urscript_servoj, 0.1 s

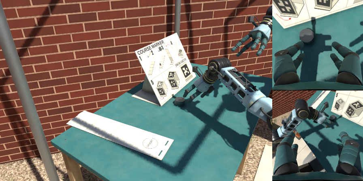R joints 28 42 -12 132 -103 84 -72, 440 -108 264, 37 68 -64, 66 -67 -33, 112, tips 19 -66 131, 19 66 131, -19 66 131, -19 -66 131. L joints 36 1 -31 80 15 -79 98, 612 29 57, 48 -22 -85, -40 -91 0, 71, tips 19 44 131, 19 -43 131, -19 -45 131, -19 45 131. Torso joints 682. Base. Camera 342 916 578, 50 -73 -47, -84 -54 -5
servoj([0.4960, 0.7279, -0.2017, 2.3024, -1.7973, 1.4730, -1.2545]) # right
rq_move(0) # right
set_thumb([0.019, -0.066, 0.131]) # right
set_index([0.019, 0.066, 0.131]) # right
set_middle([-0.019, 0.066, 0.131]) # right
set_ring([-0.019, -0.066, 0.131]) # right
servoj([0.6315, 0.0226, -0.5434, 1.4005, 0.2691, -1.3777, 1.7183]) # left
rq_move(93) # left
set_thumb([0.019, 0.044, 0.131]) # left
set_index([0.019, -0.043, 0.131]) # left
set_middle([-0.019, -0.045, 0.131]) # left
set_ring([-0.019, 0.045, 0.131]) # left
set_torso([0.682])
set_base([0.000, 0.000, 0.0000])

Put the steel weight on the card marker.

servoj([0.7636, -0.0559, -0.5139, 1.1390, 0.1887, -1.2944, 1.8177]) # left
rq_move(91) # left
set_index([0.019, -0.044, 0.131]) # left
